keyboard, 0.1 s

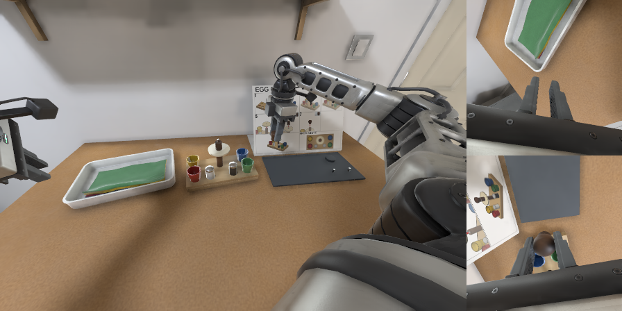R 147 276 475, 0 100 0, 19 0 -98, 30. L -389 213 228, -29 87 41, 50 50 -70, 18. Base. Head -35 38. Camera 435, 0 61 79, 100 0 0

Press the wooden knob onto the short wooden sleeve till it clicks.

R> a16 r4 x30
